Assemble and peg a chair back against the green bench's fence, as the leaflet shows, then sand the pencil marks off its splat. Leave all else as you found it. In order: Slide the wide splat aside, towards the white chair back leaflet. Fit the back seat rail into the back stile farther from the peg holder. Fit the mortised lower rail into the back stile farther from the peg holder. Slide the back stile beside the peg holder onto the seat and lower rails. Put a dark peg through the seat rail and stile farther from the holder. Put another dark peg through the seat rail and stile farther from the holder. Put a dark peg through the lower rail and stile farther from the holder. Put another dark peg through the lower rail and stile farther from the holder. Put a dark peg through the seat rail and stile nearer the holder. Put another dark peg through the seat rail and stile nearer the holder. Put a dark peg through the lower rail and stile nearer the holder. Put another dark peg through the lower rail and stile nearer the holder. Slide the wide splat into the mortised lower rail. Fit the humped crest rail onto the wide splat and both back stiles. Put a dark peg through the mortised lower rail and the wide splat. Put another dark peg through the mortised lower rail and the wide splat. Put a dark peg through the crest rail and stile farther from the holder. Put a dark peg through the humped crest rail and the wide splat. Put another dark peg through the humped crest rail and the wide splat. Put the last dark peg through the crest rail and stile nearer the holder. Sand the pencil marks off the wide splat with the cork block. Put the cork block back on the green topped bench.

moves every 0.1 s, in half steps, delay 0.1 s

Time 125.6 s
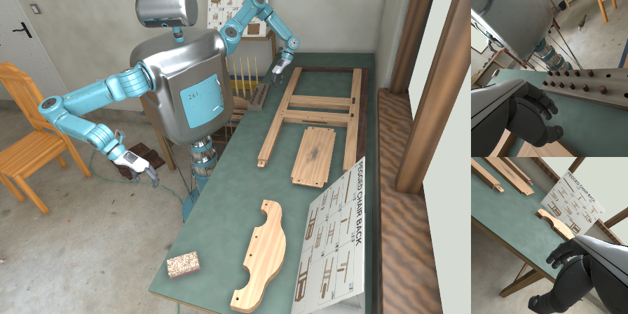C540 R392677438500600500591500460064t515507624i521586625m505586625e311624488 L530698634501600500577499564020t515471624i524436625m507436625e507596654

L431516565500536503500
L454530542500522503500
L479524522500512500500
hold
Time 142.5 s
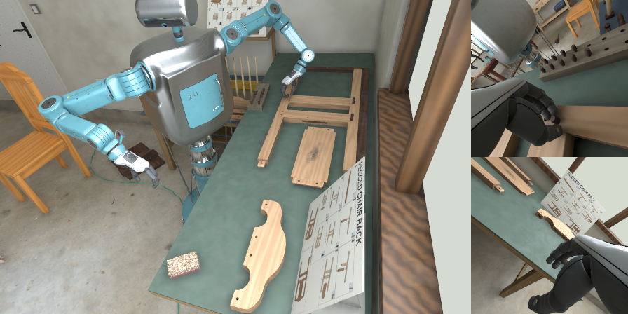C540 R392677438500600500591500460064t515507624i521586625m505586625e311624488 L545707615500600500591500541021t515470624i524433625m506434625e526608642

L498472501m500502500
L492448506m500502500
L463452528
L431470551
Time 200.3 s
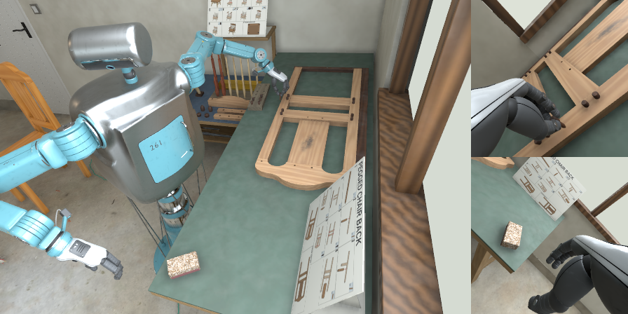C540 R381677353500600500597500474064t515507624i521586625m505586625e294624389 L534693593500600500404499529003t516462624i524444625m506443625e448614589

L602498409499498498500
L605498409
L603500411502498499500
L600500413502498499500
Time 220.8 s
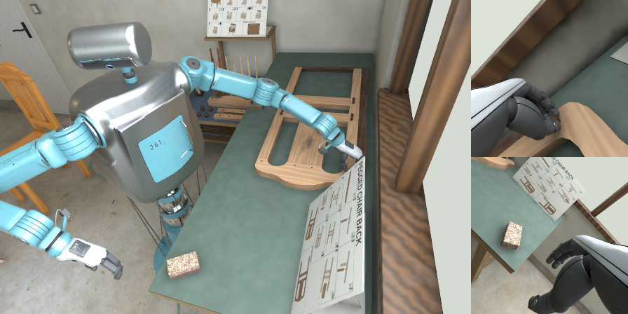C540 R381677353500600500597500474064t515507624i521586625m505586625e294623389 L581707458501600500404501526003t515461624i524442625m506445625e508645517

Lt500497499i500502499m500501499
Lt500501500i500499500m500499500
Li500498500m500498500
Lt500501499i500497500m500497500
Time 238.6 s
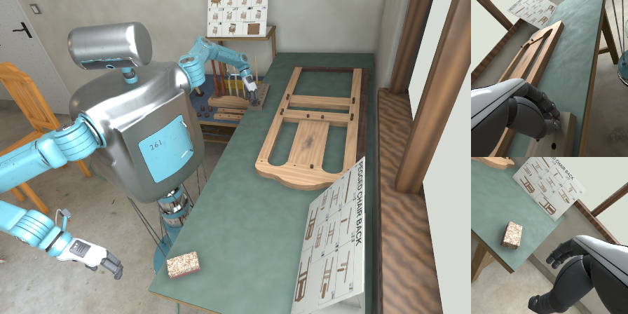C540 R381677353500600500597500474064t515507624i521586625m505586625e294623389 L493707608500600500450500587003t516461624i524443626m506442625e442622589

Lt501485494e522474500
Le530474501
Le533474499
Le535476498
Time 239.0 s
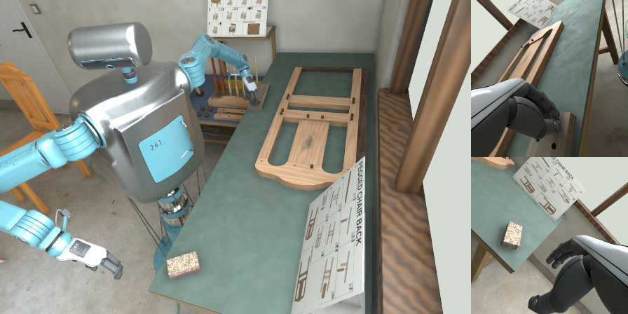C540 R381677353500600500597500474064t515507624i521586625m505586625e294623389 L493707608500600500450500587003t516461624i524444625m506443625e446618589

Le537480496
L500488500
L500470500
L500450500
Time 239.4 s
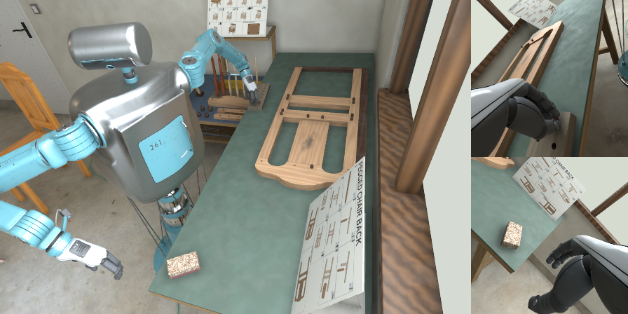C540 R381677353500600500597500474064t515507624i521586625m505586625e294623389 L493706608500600500450500587003t516461624i524444625m506443625e452613589

L502438499e484452499
L524446476e492452496
L555468442
L577486415
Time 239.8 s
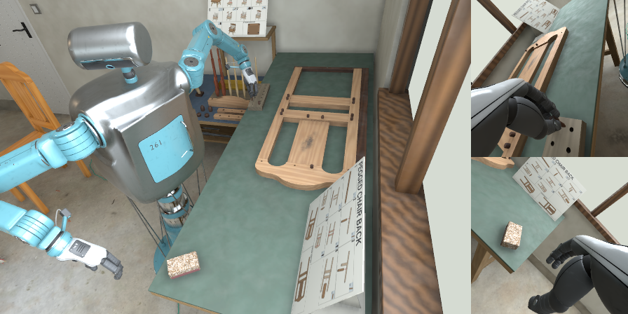C540 R381677353500600500597500474064t515507624i521586625m505586625e294623389 L495695606500600500450500586003t516461624i524444625m506443625e450603588

L585496402
L583500395
L578500392
L570498387
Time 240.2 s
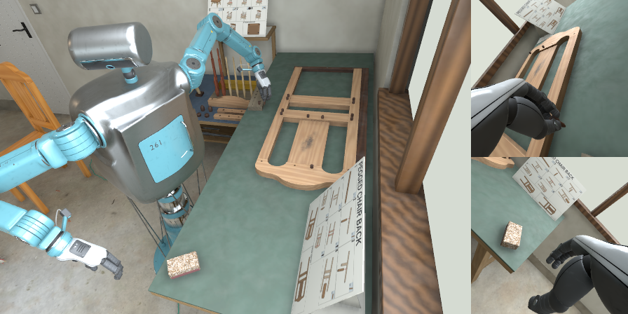C540 R381677353500600500597500474064t515507624i521586625m505586625e294623389 L512693586500600500450500587003t516461624i524444625m506443625e458596585

L565498384500500497500
L558500381
L552500378
L545500376
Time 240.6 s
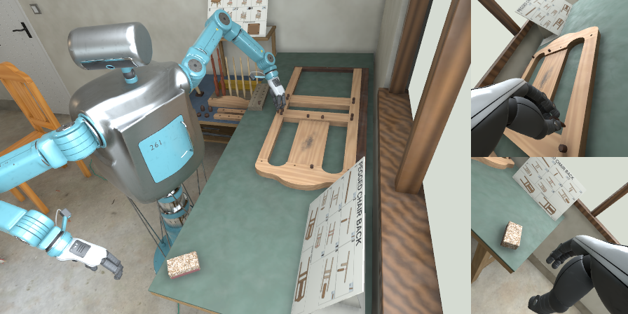C540 R381677353500600500597500474064t515507624i521586625m505586625e294623389 L526693562500600501450500587003t516461624i524444625m506443625e468594581

L537498372
L528498373
L522498377
L516498384t500485495
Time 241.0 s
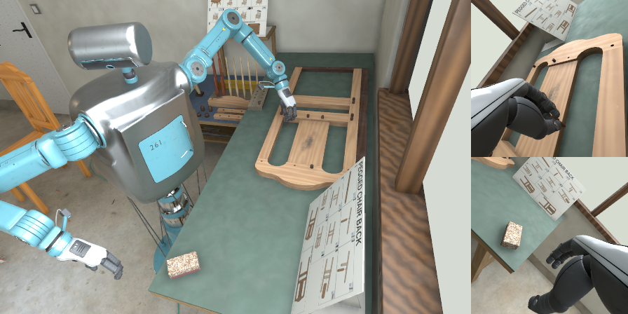C540 R381677353500600500597500474064t515507624i521586625m505586625e294623389 L534693535500600501450499587003t516461624i524444625m506443625e479593575

L509500391e550498460
L504498397e550496453
L499498401e552486442
L494498401
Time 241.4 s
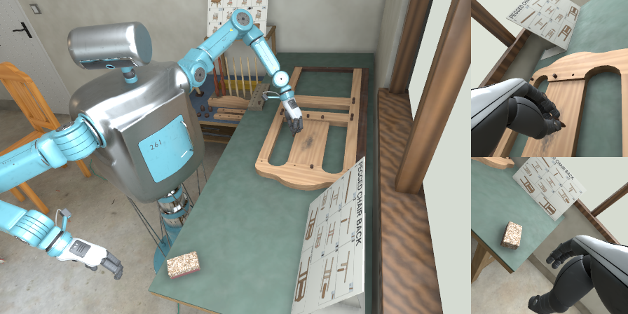C540 R381677353500600500597500474064t515507624i521586625m505586625e294623389 L536693511501600501450500587003t516462625i524444625m506443625e490592566

L492498398
L486500390
L481504389
L483516412e538498408
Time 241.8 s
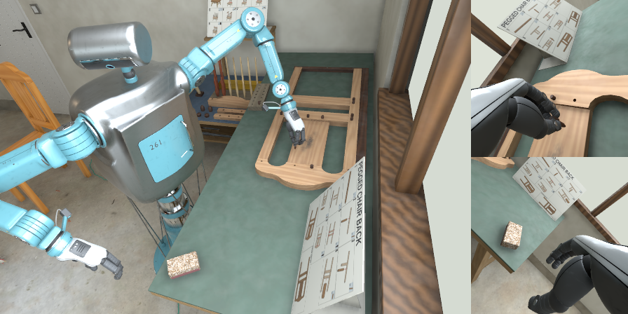C540 R381677353500600500597500474064t515507624i521586625m505586625e294623389 L534693489501600501450500587003t516462625i524444625m506443625e502587547

L487528443
L494522475
L500508493
hold
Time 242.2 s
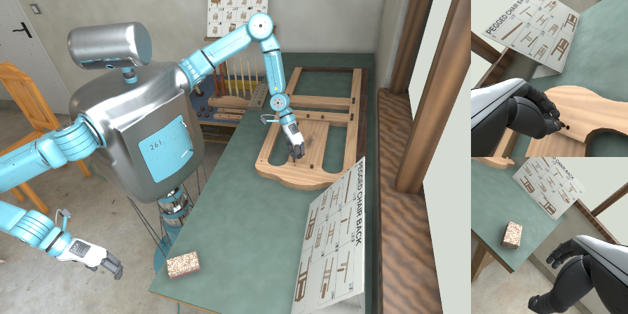C540 R381677353500600500597500474064t515507624i521586625m505586625e294623389 L531697476500600501450500587003t516462625i524444625m506443625e508588532

hold
L501508502
L501518502
L501522502
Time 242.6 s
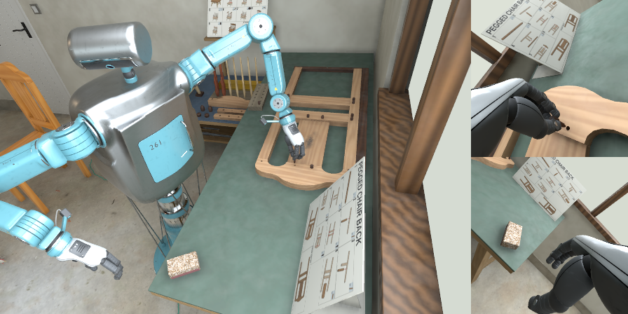C540 R381677353500600500597500474064t515507624i521586625m505586625e294623389 L531698476501600500450500587003t516462625i524444625m506443625e508588532

L501520502
L500522500
L500526500
L500528500
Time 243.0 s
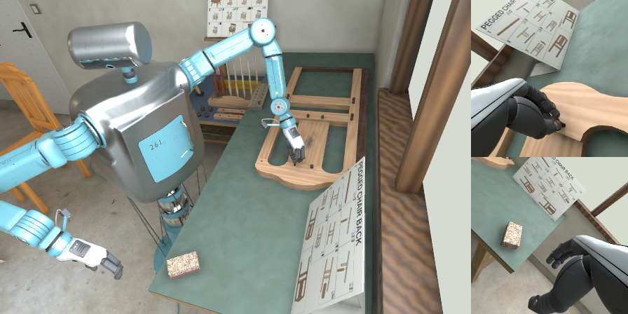C540 R381677353500600500597500474064t515507624i521586625m505586625e294623389 L531702476501600500450500587003t516462625i524444625m506443625e509593532

L500526500
L501516502
hold
hold
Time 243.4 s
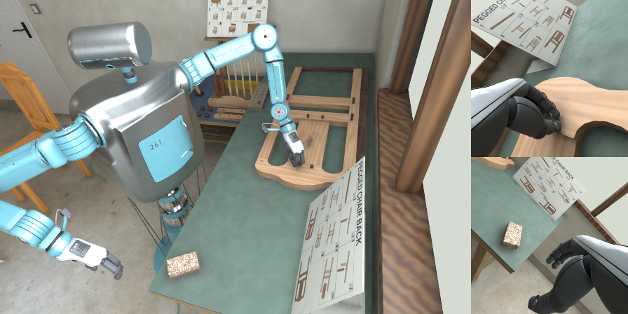C540 R381677353500600500597500474064t515507624i521586625m505586625e294623389 L531707476500600500450500587003t516462625i524444625m506443625e511597532

Lt499488496i499506498m500506497
Lt500496499i500502499m500502499
Lt500501500i500499500m500499500
Lt500501500i500498500m500499500
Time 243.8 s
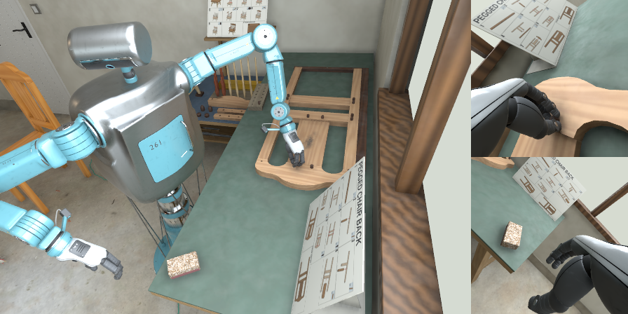C540 R381677353500600500597500474064t515507624i521586625m505586625e294623389 L531707476501600500450500587005t516463625i524444625m507442625e510597532

Lt500502500i499498500m500498500
Lt500502500i499497500m500498500
Lt500506500i500494500m500494500
Lt499508499i500492500m500494500
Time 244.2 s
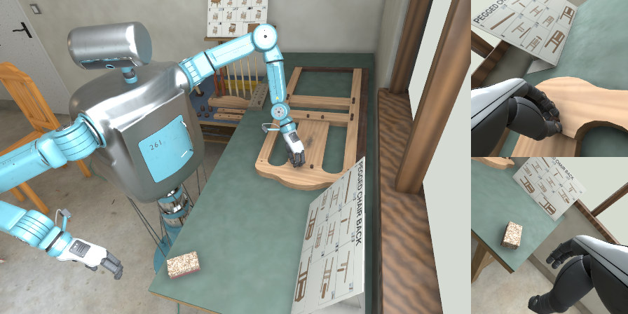C540 R381677353500600500597500474064t515507624i521586625m505586625e294623389 L531707476501600500450500587010t516465625i523441625m507440625e511597532

Lt499508499i500496500m500496500
Lt499507499
L500496500t500501500
L498470501t500498500
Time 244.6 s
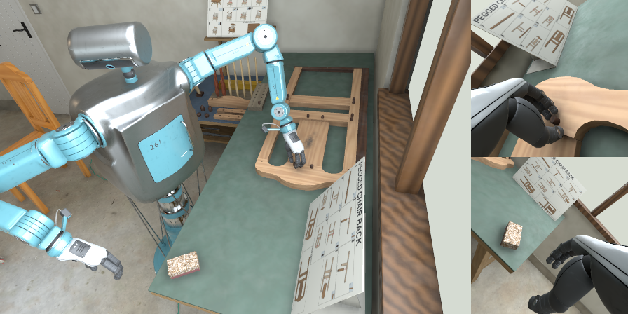C540 R381677353500600500597500474064t515507624i521586625m505586625e294623389 L531707476501600500450500587023t515473624i524435625m507435625e511597532

L496444512
L490448556
L480472597
L476492609501498502500e449496602
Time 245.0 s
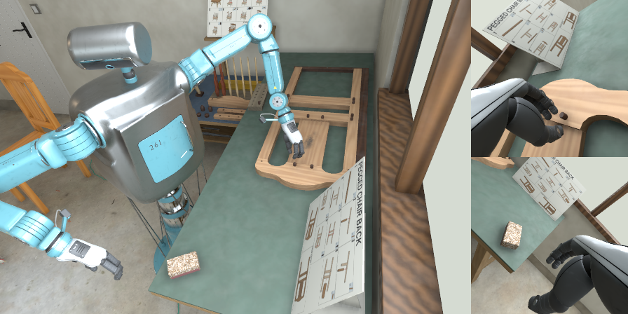C540 R381677353500600501597500474064t515507624i521586625m505586625e294623389 L530698484501600500450500587020t515471624i524436625m507435625e507590539

L478500601e447502588
L480502590e446506579
L481502577e448508568
L485500569500498500500e448510561
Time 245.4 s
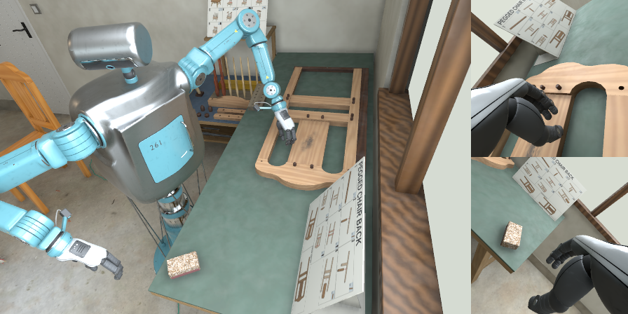C540 R381677353500600501597500474064t515507624i521586625m505586625e294623390 L525698504500600500449500586020t515471624i524436625m507435625e495591559

L489502564
L489502561
L486500564
L485500566
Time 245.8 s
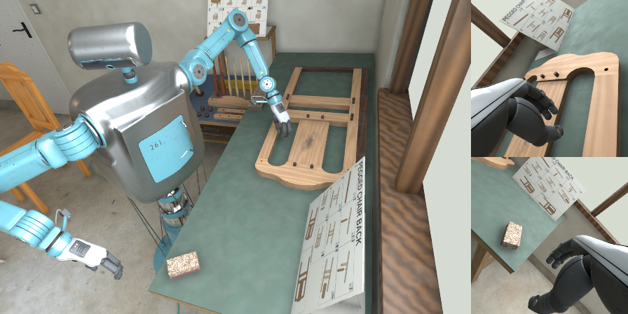C540 R381677353500600500597500474064t515507624i521586625m505586625e294623390 L523698517501600500448500586020t515471624i524436625m507435625e484594572

L487500568
L487500572e444510532
L482500593501498502500e432510533
L477500616
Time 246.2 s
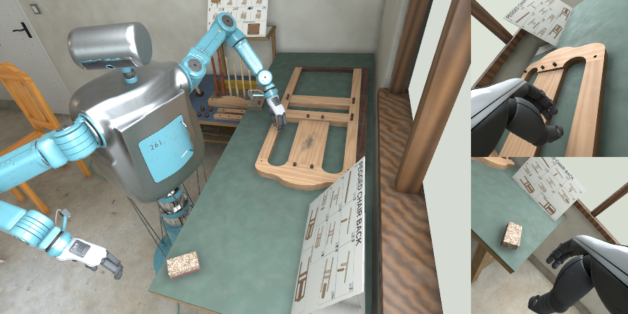C540 R381677353500600500597500474064t515507624i521586625m505586625e294623390 L520698533501600500448500586020t515471624i524436625m507435625e471597581

L471500630
L471500633500498500500
L471500630
L471500630e449528511
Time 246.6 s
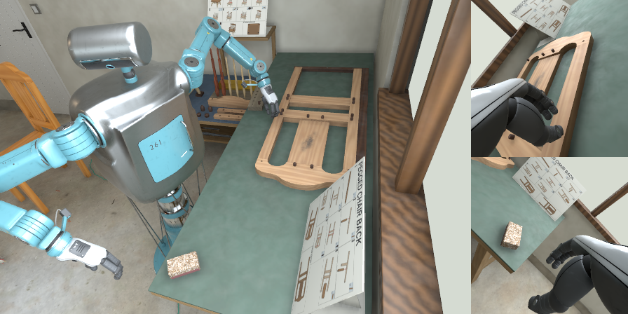C540 R381677353500600500597500474064t515507624i521586625m505586625e294623389 L514697560500600500447500585020t515471624i524436625m507435625e453601588

L470500631501498502500
L468500632
L469500627
L470502618500498500500
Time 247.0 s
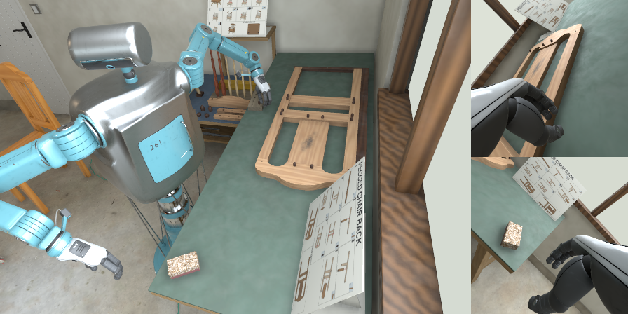C540 R381677353500600500597500474064t515507624i521586625m505586625e294623390 L507697588500600500446500584020t515471624i524436625m507435625e445607589

L477516592
L484530560
L492526530
hold
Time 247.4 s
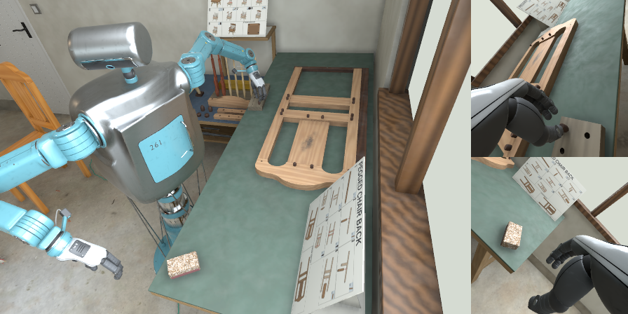C540 R381677353500600500597500474064t515507624i521586625m505586625e294623390 L503701605500600499446501584020t515471624i524436625m507435625e447616589

hold
hold
L500510500
L500520500
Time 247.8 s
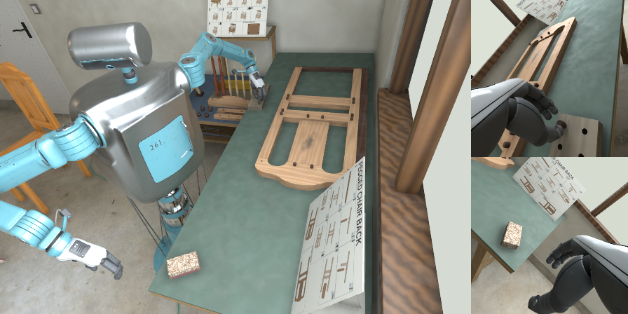C540 R381677353500600500597500474064t515507624i521586625m505586625e294623389 L503702606500600500446500584020t515471624i524436625m507435625e448617589

L500522500
L500520500t500499500i500503500m500503500
L500514500t500496500i500505500m500505500
Li500505500m500505500
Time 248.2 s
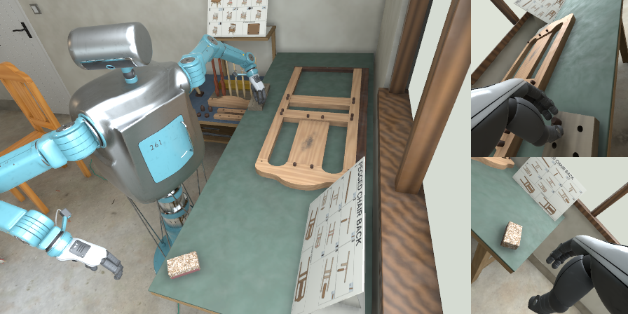C540 R381677353500600500597500474064t515507624i521586625m505586625e294623389 L503707606500600500446500584019t515470624i524437626m507437625e449620589

Li500505500m500506500
Lt500497500i500505500m500506500
Lt500497501i500505500m500506500
Lt500497501i500506500m500506500
